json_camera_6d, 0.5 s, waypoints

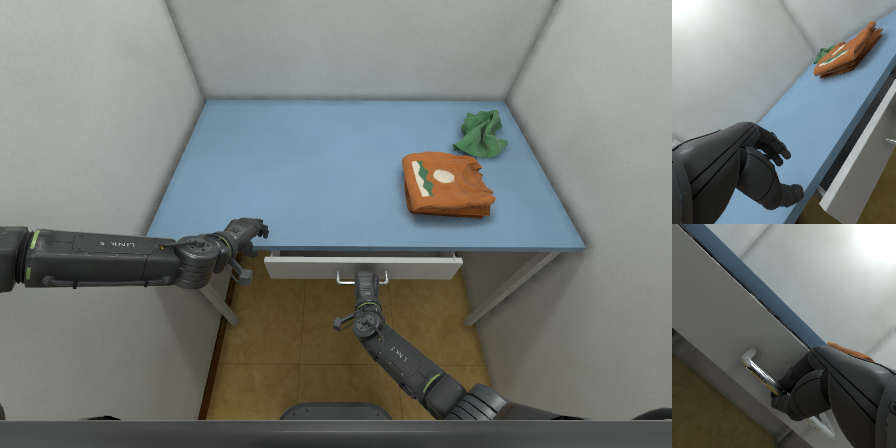R 66 164 855, 0 9 100, 0 -100 9, 0, tips 12 32 104, 18 38 104, 5 37 102, -10 38 100, -22 45 91. L -179 45 689, 9 36 93, -33 89 -32, 33, tips 13 -16 105, 18 -62 105, 3 -62 105, -11 -62 102, -24 -63 92. Base. Head 0 54. Camera 1499, 0 -58 -81
{"right": {"position": [0.066, 0.164, 0.855], "rotation": [-1.000, 0.004, -0.001, -0.004, -0.995, 0.095], "gripper": 0.000, "thumb": [0.012, 0.032, 0.104], "index": [0.018, 0.038, 0.104], "middle": [0.005, 0.037, 0.102], "ring": [-0.010, 0.038, 0.100], "little": [-0.022, 0.045, 0.091]}, "left": {"position": [-0.179, 0.045, 0.689], "rotation": [0.941, 0.274, -0.199, -0.326, 0.890, -0.318], "gripper": 0.033, "thumb": [0.013, -0.016, 0.105], "index": [0.018, -0.062, 0.105], "middle": [0.003, -0.062, 0.105], "ring": [-0.011, -0.062, 0.102], "little": [-0.024, -0.063, 0.092]}, "base": [0.000, 0.000, 0.000], "head": [0.000, 0.951]}

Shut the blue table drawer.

{"right": {"position": [0.067, 0.152, 0.860], "rotation": [-1.000, 0.003, 0.000, -0.003, -0.996, 0.092], "gripper": 0.000, "thumb": [0.018, 0.065, 0.086], "index": [0.016, 0.023, 0.096], "middle": [0.004, 0.034, 0.100], "ring": [-0.010, 0.038, 0.100], "little": [-0.023, 0.046, 0.092]}, "left": {"position": [-0.179, 0.045, 0.689], "rotation": [0.941, 0.274, -0.199, -0.327, 0.890, -0.318], "gripper": 0.033, "thumb": [0.013, -0.016, 0.104], "index": [0.018, -0.062, 0.105], "middle": [0.003, -0.062, 0.105], "ring": [-0.011, -0.062, 0.102], "little": [-0.023, -0.063, 0.092]}, "base": [0.000, 0.000, 0.000], "head": [0.000, 0.951]}
